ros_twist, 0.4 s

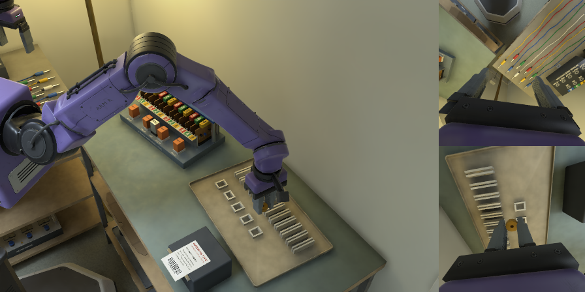R 290 -664 95, 0 0 -100, -81 58 0, 25. L 443 216 266, 0 0 -100, 0 100 0, 94. Base. Camera -435 -858 1018, 66 29 -69, 40 -91 0

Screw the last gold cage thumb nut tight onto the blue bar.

right_twist: {linear: {x: 0.154, y: 0.160, z: 0.045}, angular: {x: 0.00, y: 0.01, z: 0.18}}
right_gripper: {position: 0.012}
left_twist: {linear: {x: 0.000, y: 0.000, z: 0.000}, angular: {x: 0.00, y: 0.00, z: 0.00}}
left_gripper: {position: 0.094}
cmd_vel: {linear: {x: 0.000, y: 0.000}, angular: {z: 0.000}}
